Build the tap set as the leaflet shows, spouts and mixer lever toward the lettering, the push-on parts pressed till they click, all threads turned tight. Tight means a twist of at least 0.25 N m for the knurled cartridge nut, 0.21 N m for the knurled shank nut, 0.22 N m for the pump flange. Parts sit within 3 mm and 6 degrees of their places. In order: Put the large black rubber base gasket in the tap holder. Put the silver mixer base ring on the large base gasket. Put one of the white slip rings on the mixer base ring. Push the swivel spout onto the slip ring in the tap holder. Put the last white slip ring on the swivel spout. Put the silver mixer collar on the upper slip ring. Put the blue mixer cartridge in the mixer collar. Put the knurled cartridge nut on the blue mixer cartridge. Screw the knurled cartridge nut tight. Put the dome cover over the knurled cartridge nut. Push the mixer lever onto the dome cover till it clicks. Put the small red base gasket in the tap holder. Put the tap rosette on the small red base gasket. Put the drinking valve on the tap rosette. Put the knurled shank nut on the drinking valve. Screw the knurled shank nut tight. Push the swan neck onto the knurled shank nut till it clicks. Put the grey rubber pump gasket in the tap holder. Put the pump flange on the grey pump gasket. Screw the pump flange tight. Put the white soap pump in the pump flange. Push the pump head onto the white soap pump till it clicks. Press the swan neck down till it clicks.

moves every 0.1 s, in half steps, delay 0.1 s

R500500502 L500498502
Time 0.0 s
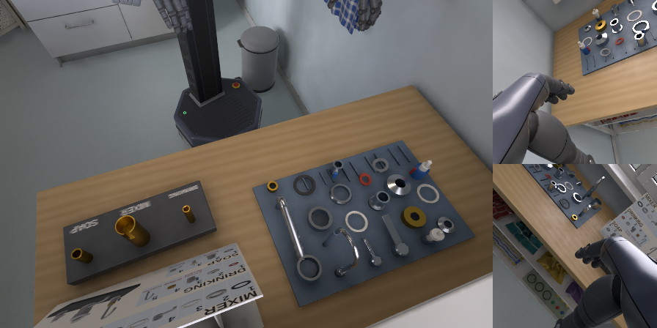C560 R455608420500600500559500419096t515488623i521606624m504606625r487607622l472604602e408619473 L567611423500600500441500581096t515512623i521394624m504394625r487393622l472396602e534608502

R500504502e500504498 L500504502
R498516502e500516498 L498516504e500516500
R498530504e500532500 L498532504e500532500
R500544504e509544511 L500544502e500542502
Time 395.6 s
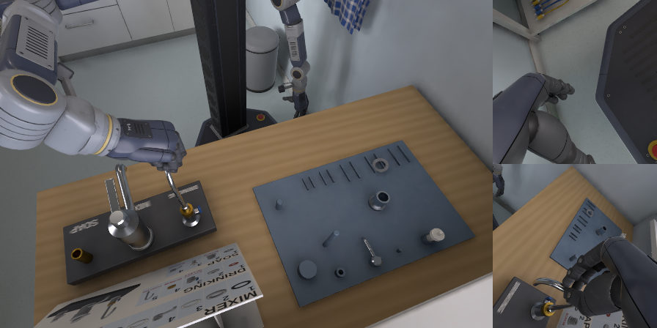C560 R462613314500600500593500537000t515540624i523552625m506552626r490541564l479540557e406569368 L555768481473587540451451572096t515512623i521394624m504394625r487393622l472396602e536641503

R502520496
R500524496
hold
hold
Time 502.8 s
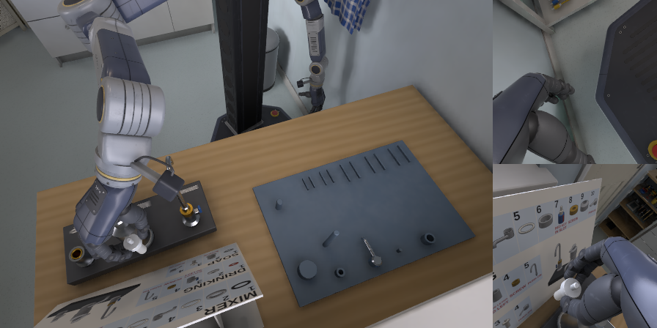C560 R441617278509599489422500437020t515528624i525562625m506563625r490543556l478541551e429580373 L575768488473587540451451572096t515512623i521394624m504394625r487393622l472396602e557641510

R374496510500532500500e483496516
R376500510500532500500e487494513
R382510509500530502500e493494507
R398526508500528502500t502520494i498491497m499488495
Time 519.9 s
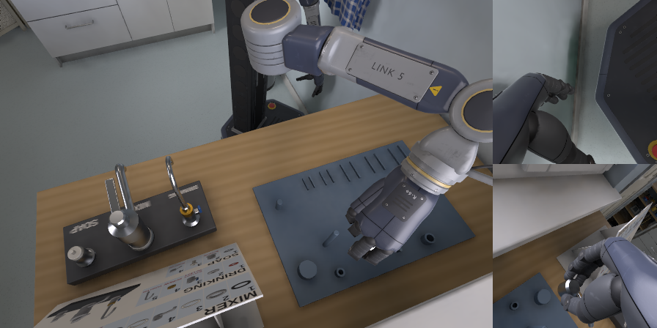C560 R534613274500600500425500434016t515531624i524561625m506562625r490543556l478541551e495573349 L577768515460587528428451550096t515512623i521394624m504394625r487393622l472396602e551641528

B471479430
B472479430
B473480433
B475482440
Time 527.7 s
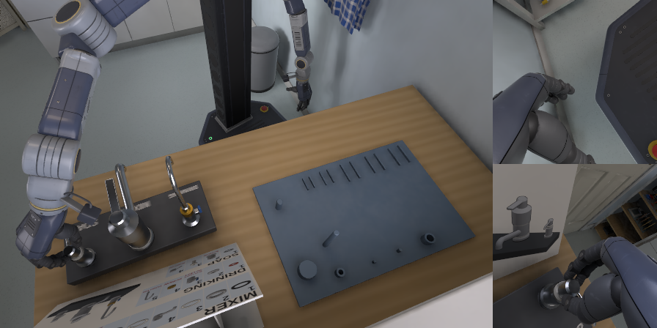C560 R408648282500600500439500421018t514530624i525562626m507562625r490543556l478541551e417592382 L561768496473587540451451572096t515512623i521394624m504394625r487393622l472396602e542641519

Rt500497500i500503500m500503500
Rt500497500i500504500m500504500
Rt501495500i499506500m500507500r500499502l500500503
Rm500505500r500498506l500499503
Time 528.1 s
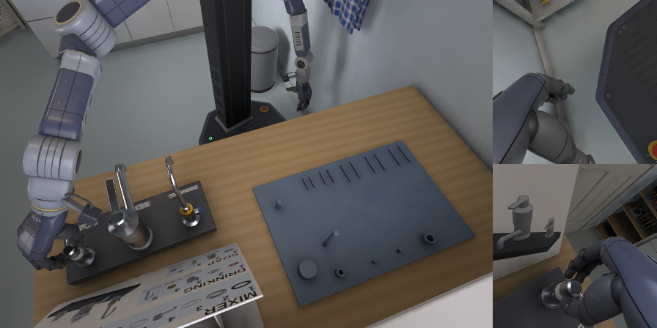C560 R408649282500600500439500421026t514526624i525567626m507568625r490543557l478541552e417592382 L561768496473587540451451572096t515512623i521394624m504394625r487393622l472396602e542641519

Rt501498500m500502500r500499505l501498506
Rl500499503
Rr500500502l500500503
Rr500500502l500500502
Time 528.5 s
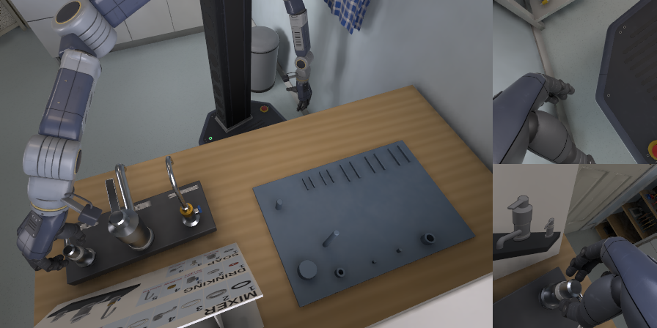C560 R408649282500600500439500421031t515524624i524569626m507570625r490541563l478540557e417592382 L561768496473587540451451572096t515512623i521394624m504394625r487393622l472396602e542641519

hold
Rr500500502
R500492504l500500501
R500470504
R502442502r500499501
R508422503500488500500l501499501e484464503
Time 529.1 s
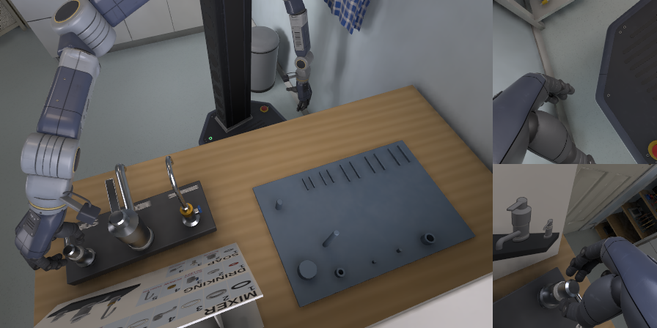C560 R408642282500600500439500421031t515524624i524569626m507570625r490541565l478540559e416589382 L561768496473587540451451572096t515512623i521394624m504394625r487393622l472396602e542641519

R516414504500474500500r500499501e479462510
R529428505500456500500e479476516
R541448506500440500500e483492516
R547460506500432500500e491500509
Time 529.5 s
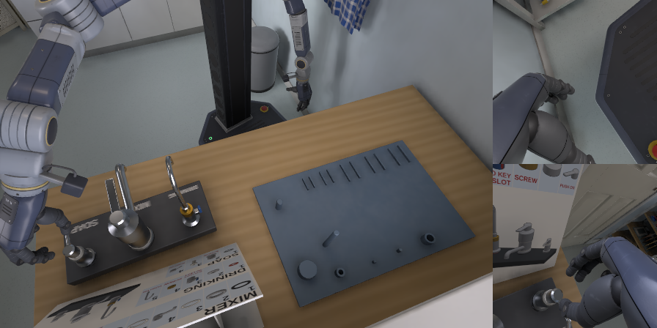C560 R413628282500600500461500408031t515524624i524569626m507570625r490540566l479539560e412584385 L561768496473587540451451572096t515512623i521394624m504394625r487393622l472396602e542641519

R547464506500430500500e498500500
R547466508500430500500e502496498
R547466512500430498500
R548466518500430500500
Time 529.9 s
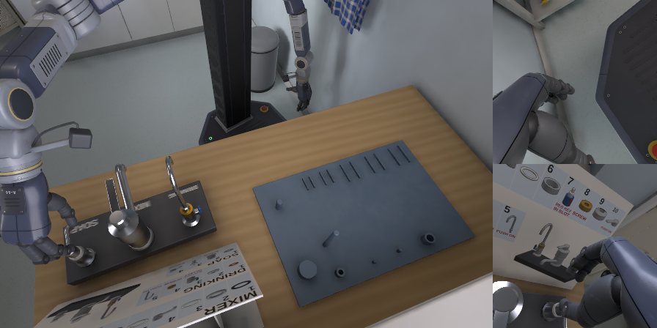C560 R425620283500600500520500402031t515524624i524569626m507570625r490540566l479539560e412583384 L561768496473587540451451572096t515512623i521394624m504394625r487393622l472396602e542641519

R550466523500430500500
R551466529500430500500
R551466533500430500500
R552466539500430500500e518476478
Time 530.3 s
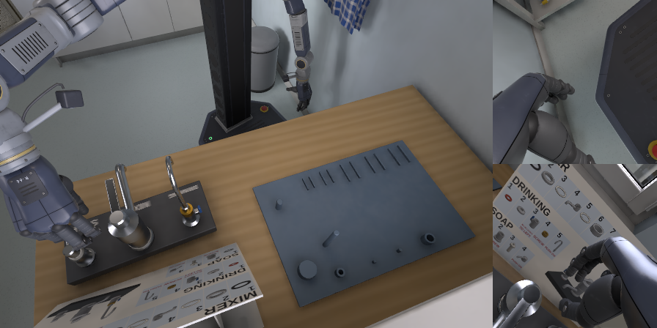C560 R436613289500600500568500426031t515524624i524569626m507570625r490540566l479539560e416582380 L561768496473587540451451572096t515512623i521394624m504394625r487393622l472396602e542641519

R555466547500430500500
R555466553502432500500
R558466557502432500500
R558466559502430500500
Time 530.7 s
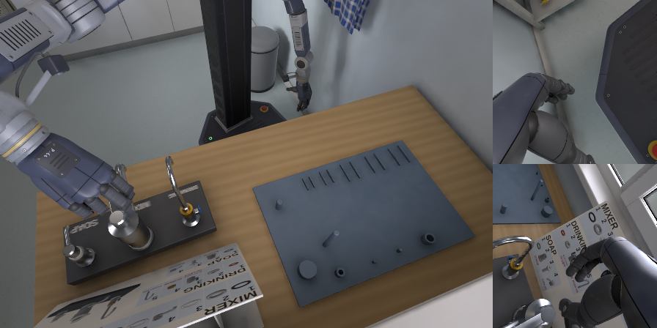C560 R447606298500600500594500465031t515524624i524569626m507570625r490540566l479539560e420578376 L561768496473587540451451572096t515512623i521394624m504394625r487393622l472396602e542641519

R558468561500430502500
R556478561500432502500e522486482
R551492555502438500500e521492486
R534516537502460500500
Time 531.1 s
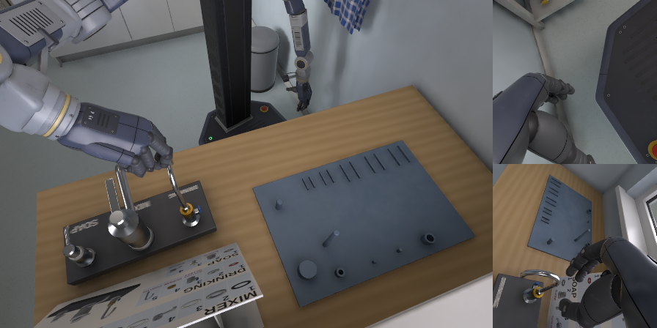C560 R460601310500600499599500517031t515524624i524569626m507570625r490540566l479539560e424575372 L561768496473587540451451572096t515512623i521394624m504394625r487393622l472396602e542641519

R516536519502482502500
R505528510502494502500
R501510506500498500500
R500500504
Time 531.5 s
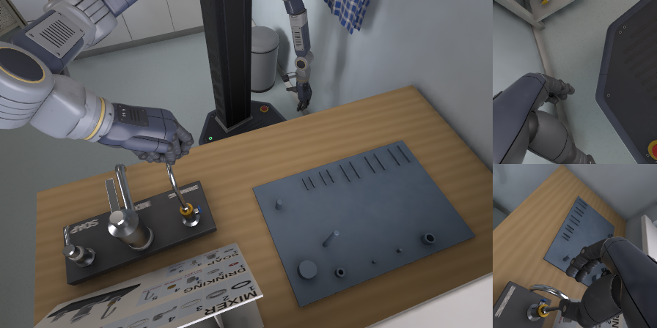C560 R463606314500600500595500531031t515524624i524569626m507570625r490540566l479539560e425579372 L561768496473587540451451572096t515512623i521394624m504394625r487393622l472396602e542641519

hold
R500502502i500499500
R500518498t500504500i499497500m500498500r500500499l500500499
R502536496t500501500i500499500m500499500r499500500l500501500
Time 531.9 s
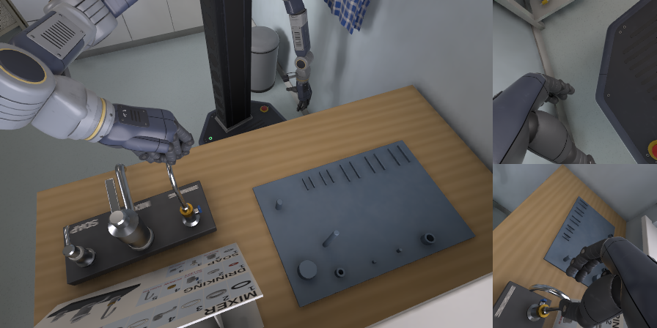C560 R463607314500600500595500531030t515524624i524569626m507570625r490540566l479539560e425580372 L561768496473587540451451572096t515512623i521394624m504394625r487393622l472396602e542641519

R502540498t500504499i500497499m500498499r500500499l500501499
R500532502t500499500i500501500m500500501r500500501l500500501
R500516504
R500502504m500500501
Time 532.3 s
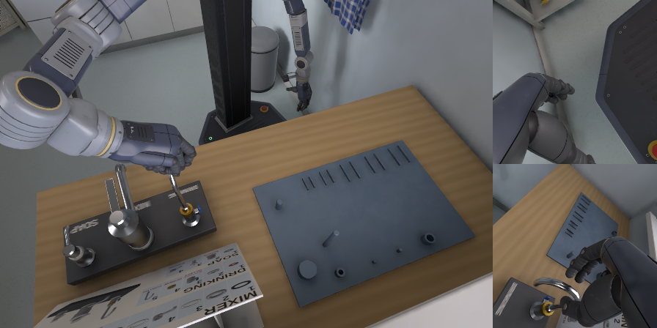C560 R463615313500600500595500531027t515526624i524568625m507568626r490540566l479539560e425583372 L561768496473587540451451572096t515512623i521394624m504394625r487393622l472396602e542641519

hold
hold
Rt500503501i500495500m500495500
Rt500504501m500494500
Rt500505500i500494500m500494500
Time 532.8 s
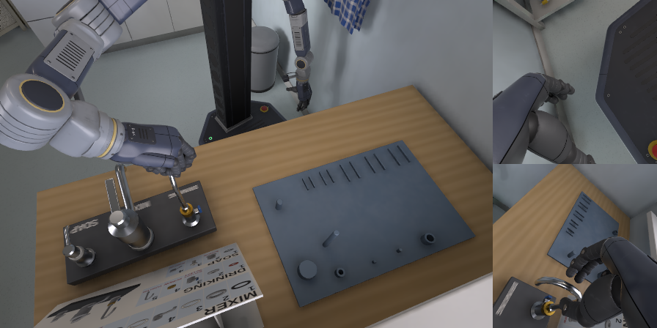C560 R463615313500600500595500531024t515526625i524566626m507566626r490540566l479539560e425583372 L561768496473587540451451572096t515512623i521394624m504394625r487393622l472396602e542641519

Rt500506500i500494500m500494500
Rt500506500i500494500m500494500
Rt500505500i500494500m500494500
Rt500506500i500494500m500494500
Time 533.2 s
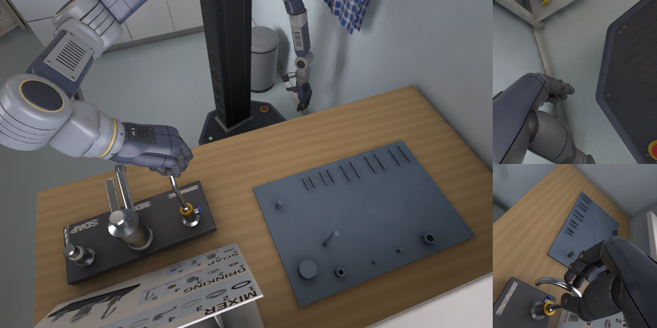C560 R463615313500600500595500531009t515534625i524558626m507558626r490540566l479539560e425583372 L561768496473587540451451572096t515512623i521394624m504394625r487393622l472396602e542641519

Rt500506500i500499500m500499499
Rt500504499i499497499m499497498r500500499l500500499
Rt501509497i499495498m499495497r500500498l500500498
Rt501513495i499492497m499491496r500500497l501500497
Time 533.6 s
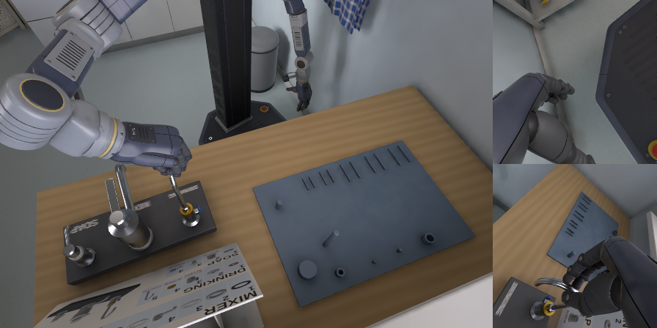C560 R463615313500600500595500531007t515536625i524557626m506557626r490540566l478539560e425583372 L561768496473587540451451572096t515512623i521394624m504394625r487393622l472396602e542641519

Rr500500497
Rr500500497l501501497
Ri498493497r500500497
Rr500500497l501500498
Rr500500497l500500498
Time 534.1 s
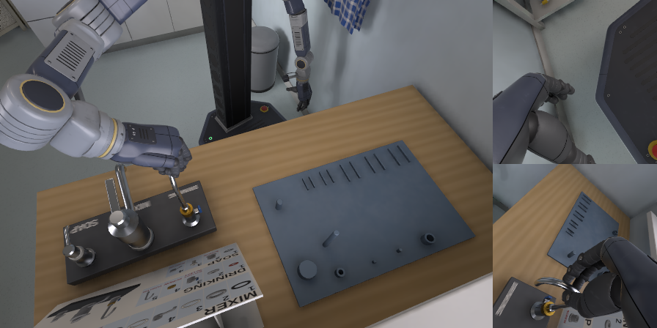C560 R463615313500600500595500531005t515536625i524556626m506556626r490540561l479540555e425583372 L561768496473587540451451572096t515512623i521394624m504394625r487393622l472396602e542641519

hold
Rm500493497r500501497l500500498
hold
Rl500501498
hold
R498498502500496500500r499501499
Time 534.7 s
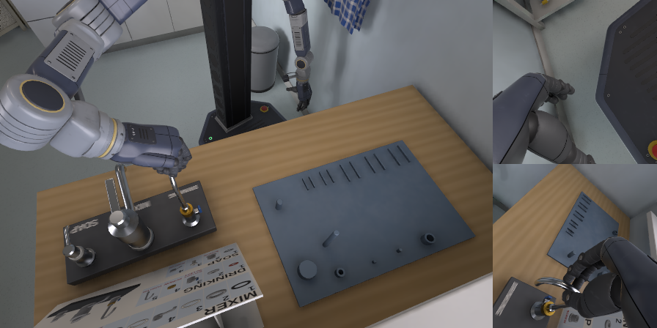C560 R463615313500600500595500531005t515536625i524556625m507556626r490541557l479540552e425583372 L561768496473587540451451572096t515512623i521394624m504394625r487393622l472396602e542641519

R496498502500492500500
R496496502500490500500r500501499l500501499
R496496500500490500500
hold
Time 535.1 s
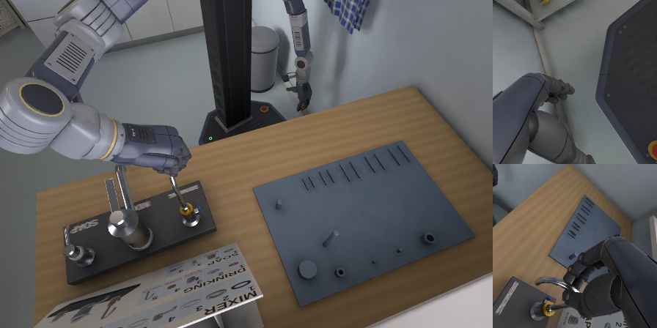C560 R463615313500600500593500536005t515536625i524556625m507556626r490542556l478541551e427582371 L561768496473587540451451572096t515512623i521394624m504394625r487393622l472396602e542641519

Rr499501500
R500496504
R500494504
hold
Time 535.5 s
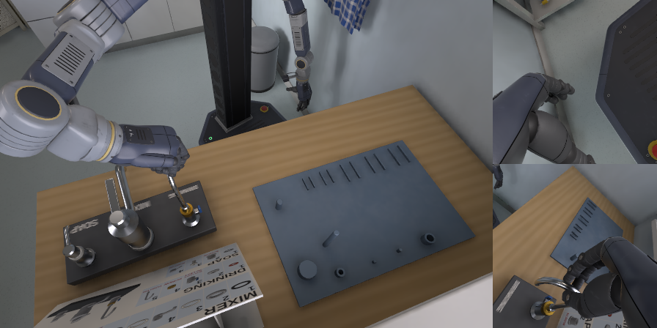C560 R462615312500600500593500538005t515536625i524556625m507556626r490542556l478542551e427582371 L561768496473587540451451572096t515512623i521394624m504394625r487393622l472396602e542641519

hold
hold
R502500504
R502504504
hold
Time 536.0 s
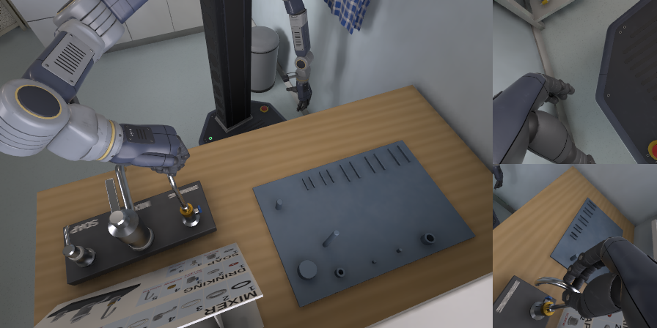C560 R463615313500600500593500538005t515536625i524556625m507556626r489543556l478542551e427582371 L561768496473587540451451572096t515512623i521394624m504394625r487393622l472396602e542641519

hold
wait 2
R500492502
R500486502
R500480502
